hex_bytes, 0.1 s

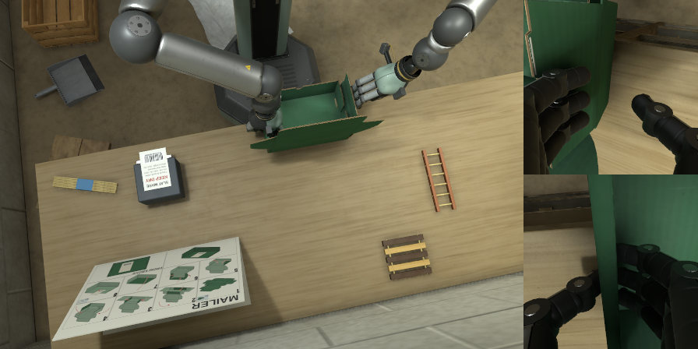R 13 1115 363, 0 100 -1, 98 0 20, 3, tips 0 -11 141, 23 11 144, 0 10 145, -23 10 145. L 298 1026 427, -38 92 -7, 91 39 17, 36, tips 0 28 145, 23 -26 146, 0 -26 146, -23 -26 147. Base. Camera 2009, 0 98 20, 100 0 0

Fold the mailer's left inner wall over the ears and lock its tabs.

800800800800800800FEF8008008008008008008008008008008008007FD79384875A7F97FEB74800800800800800800800800800800800800800800800
